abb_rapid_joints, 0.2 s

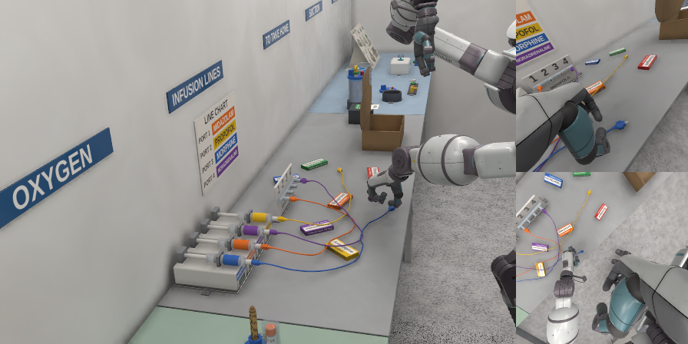R joints 148 47 -75 120 -50 86 6, 500 -9 488, 14 85 -50, -20 -47 -86, 16, tips 24 33 133, 26 83 135, 9 55 93. L joints 124 46 -110 116 79 -35 30, 640 17 37, -16 -15 -98, -67 74 0, 6, tips 24 -40 133, 26 -77 136, 9 -55 93. Torso joints 409. Base. Camera 1225 1721 907, -9 -92 -38, -99 12 -7
T_ROB_R: MoveAbsJ [147.6,47.3,-74.7,119.5,-49.8,86.4,5.7], vmax, fine, tool0;
T_ROB_R: g_MoveTo 15.9;
T_ROB_R: Set_thumb [24.0,32.7,132.9];
T_ROB_R: Set_index [25.7,83.4,135.0];
T_ROB_R: Set_middle [8.6,54.5,92.9];
T_ROB_L: MoveAbsJ [124.1,46.2,-110.1,115.9,78.8,-35.0,30.4], vmax, fine, tool0;
T_ROB_L: g_MoveTo 5.8;
T_ROB_L: Set_thumb [23.9,-39.8,133.3];
T_ROB_L: Set_index [26.2,-77.4,135.7];
T_ROB_L: Set_middle [8.7,-54.6,92.6];
Set_torso [408.9];
Set_base [0.0,0.0,0.0];

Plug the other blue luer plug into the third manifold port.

T_ROB_R: g_MoveTo 15.8;
T_ROB_R: Set_thumb [24.2,32.8,132.7];
T_ROB_R: Set_index [25.7,83.2,135.0];
T_ROB_R: Set_middle [8.6,54.7,92.7];
T_ROB_L: MoveAbsJ [122.5,45.4,-110.2,115.9,76.8,-34.3,30.9], vmax, fine, tool0;
T_ROB_L: g_MoveTo 6.2;
T_ROB_L: Set_thumb [24.0,-39.8,133.7];
T_ROB_L: Set_index [26.1,-77.3,135.6];
T_ROB_L: Set_middle [8.7,-54.7,92.6];
Set_base [0.0,-0.1,0.0];
